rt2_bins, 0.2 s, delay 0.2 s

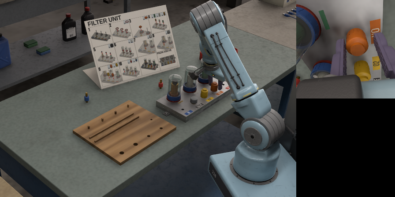R 18 -481 910, -17 -10 -98, -48 88 0, 39. Base. Camera 802 1040 1918, -26 -80 -55, -96 29 4

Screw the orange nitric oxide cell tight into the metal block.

0 131 131 128 128 128 184 117 128 128 128
